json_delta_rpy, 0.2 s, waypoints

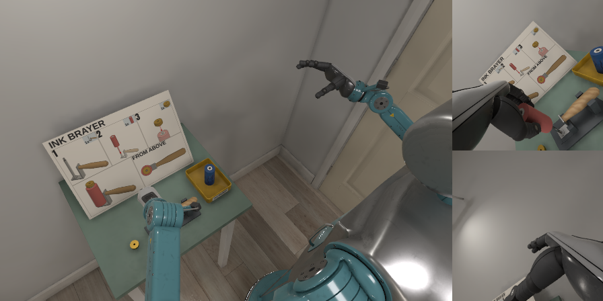R 465 -190 419, 30 95 4, 93 -30 19, 96, tips 15 -12 123, 21 106 124, 4 106 125. L 485 352 165, 9 3 -100, -100 0 -9, 30, tips 15 -24 124, 24 -68 125, 6 -69 126. Base. Camera 77 450 976, 45 -40 -80, -60 -80 6

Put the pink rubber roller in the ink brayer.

{"right": {"position": {"x": 0.6, "y": -0.1, "z": -0.2}}, "left": {"position": {"x": 6.8, "y": -6.5, "z": 0.0}, "rotation": {"roll": 5.3, "pitch": 4.8, "yaw": 0.7}, "grip": 0.16, "thumb": {"thumb_x": 1.0, "thumb_y": -8.0, "thumb_z": -2.0}, "index": {"index_x": 0.0, "index_y": 3.0, "index_z": -1.0}, "middle": {"middle_x": 0.0, "middle_y": 5.0, "middle_z": -2.0}}}
